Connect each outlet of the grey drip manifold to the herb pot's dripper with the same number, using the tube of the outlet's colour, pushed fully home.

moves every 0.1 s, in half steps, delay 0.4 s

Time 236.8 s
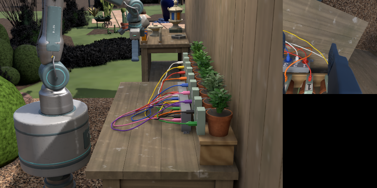C519 R489604699501597523506477597090e406509650

hold
hold
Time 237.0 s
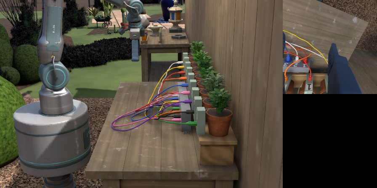C519 R489604699501597523506477597090e406509650

done
